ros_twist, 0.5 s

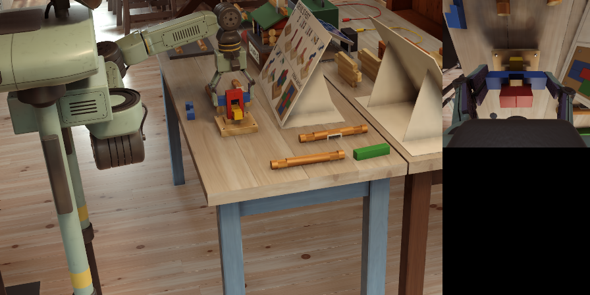R 579 413 86, 0 0 -100, 100 -1 0, 95. Base. Camera 227 -1412 852, 15 88 -45, 98 -20 -7

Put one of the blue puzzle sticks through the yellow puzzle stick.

twist: {linear: {x: 0.000, y: -0.008, z: -0.015}, angular: {x: 0.00, y: 0.00, z: 0.00}}
gripper: {position: 0.088}
cmd_vel: {linear: {x: 0.000, y: 0.000}, angular: {z: 0.000}}
